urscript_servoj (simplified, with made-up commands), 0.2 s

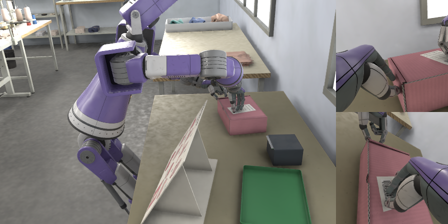R joints 120 14 -118 89 83 -28 16, 511 90 892, 3 -3 -100, 42 91 -1, 11, tips 14 32 124, 21 57 125, 4 59 125, -13 60 121. L joints 14 69 -22 114 -31 -13 120, 480 268 867, 45 -46 -77, -89 -13 -44, 5, tips 15 -32 125, 16 -61 125, 6 -44 74, -10 -40 66. Torso joints 439. Base. Camera 246 -1370 1579, -3 90 -43, 100 1 -5
right: servoj([2.0999, 0.2447, -2.0682, 1.5608, 1.4485, -0.4846, 0.2849])
right: rq_move(227)
right: set_thumb([0.014, 0.032, 0.124])
right: set_index([0.021, 0.057, 0.125])
right: set_middle([0.004, 0.059, 0.125])
right: set_ring([-0.013, 0.060, 0.121])
left: servoj([0.2440, 1.1969, -0.3906, 1.9845, -0.5329, -0.2312, 2.0985])
left: rq_move(242)
left: set_thumb([0.015, -0.032, 0.125])
left: set_index([0.016, -0.061, 0.125])
left: set_middle([0.006, -0.044, 0.074])
left: set_ring([-0.010, -0.040, 0.066])
set_torso([0.439])
set_base([0.000, 0.000, 0.0000])

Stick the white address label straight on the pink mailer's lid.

right: servoj([2.0909, 0.2314, -2.0682, 1.5480, 1.4447, -0.4838, 0.2887])
right: rq_move(224)
right: set_thumb([0.016, 0.035, 0.124])
right: set_index([0.022, 0.063, 0.127])
right: set_middle([0.004, 0.061, 0.126])
right: set_ring([-0.013, 0.060, 0.122])
left: servoj([0.2467, 1.1975, -0.3918, 1.9832, -0.5314, -0.2300, 2.0986])
left: rq_move(241)
left: set_thumb([0.016, -0.032, 0.124])
set_base([0.000, 0.000, 0.0001])
